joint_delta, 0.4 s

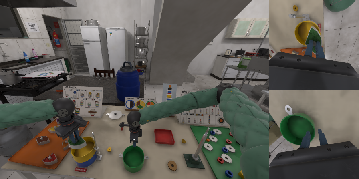R joints 89 43 -110 126 -103 74 12, 578 -116 89, 0 0 -100, 95 -30 0, 28. L joints 98 56 -104 131 89 -82 126, 575 208 220, -1 0 -100, -78 63 1, 12. Torso joints 697. Base. Camera 153 -20 706, 87 -20 -46, -22 -98 0

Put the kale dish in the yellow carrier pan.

R499500500500499500501500 L467496471495446533511488 T501
